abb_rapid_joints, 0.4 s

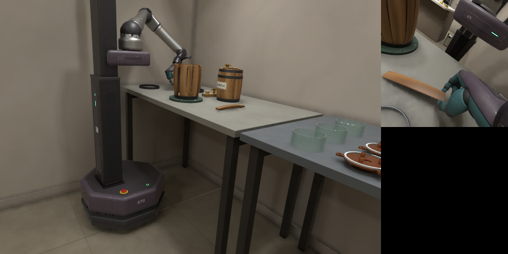R joints -49 68 -48 97 38 77 159, 395 49 858, 3 -16 -99, -99 -13 0, 10, tips 15 28 124, 16 61 125, 7 44 64, -9 41 57, -21 41 52. Torso joints 747. Base. Camera -561 -1413 1073, 59 76 -29, 80 -60 6
MoveAbsJ [-49.2,68.4,-48.4,97.1,38.2,76.6,158.6], vmax, fine, tool0;
g_MoveTo 10.0;
Set_thumb [15.0,27.8,123.8];
Set_index [15.7,61.5,125.4];
Set_middle [6.7,44.0,63.7];
Set_ring [-9.4,40.7,57.2];
Set_little [-21.4,41.1,51.8];
Set_torso [747.4];
Set_base [0.0,0.0,0.0];

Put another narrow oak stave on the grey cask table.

MoveAbsJ [-50.3,57.9,-55.0,99.7,30.5,83.8,156.3], vmax, fine, tool0;
g_MoveTo 0.0;
Set_thumb [16.0,39.9,120.8];
Set_index [17.4,49.8,121.9];
Set_middle [6.7,44.5,63.1];
Set_ring [-10.2,42.4,56.1];
Set_little [-21.3,41.7,51.1];
Set_base [0.0,-0.1,0.0];
